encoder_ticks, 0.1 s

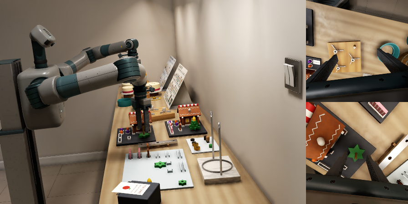R joints 105 22 -111 109 -82 71 57, 542 -51 72, 0 0 -100, 45 -89 0, 62. L joints 115 65 -101 101 -78 99 -128, 553 451 225, 0 0 -100, -28 96 0, 128. Torso joints 609. Base. Camera 411 -1873 643, 10 97 -23, 99 -13 -8
3239,2293,787,3287,1120,2858,2694,62,3355,2793,898,3196,1164,3178,587,128,609,0,0,2048

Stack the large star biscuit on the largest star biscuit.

3279,2355,805,3306,1158,2894,2650,62,3355,2792,898,3197,1164,3178,588,128,609,0,0,2048
